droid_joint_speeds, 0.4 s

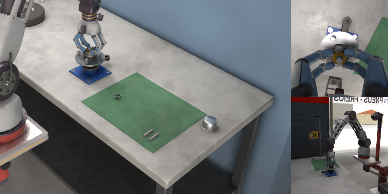R joints -16 32 108 0 40 89, 766 149 107, -1 0 -100, 29 -96 0, 23, tips 18 -21 130, 18 18 130, -18 20 131, -18 -20 131. Torso joints 459. Base. Camera -210 -1051 1049, 59 53 -61, 70 -72 5

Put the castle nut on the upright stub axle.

[0.00, -0.04, 0.01, -0.01, 0.01, 0.01, 0.82, 0.000, 0.005, 0.000, 0.000, -0.001, 0.000, 0.000, -0.008, -0.004, 0.000, 0.008, -0.004, 0.000, 0.000, 0.000, 0.000]
